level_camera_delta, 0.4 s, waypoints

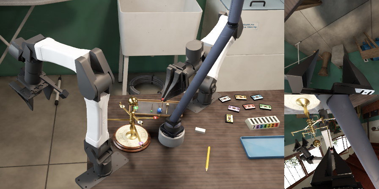R 112 749 996, -68 20 -70, 71 -4 -70, 9. L -340 784 993, -24 95 20, -58 2 -82, 75. Camera 946, 2 59 80, 100 -4 0

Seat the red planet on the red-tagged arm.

R503502498501495505497 L500500500
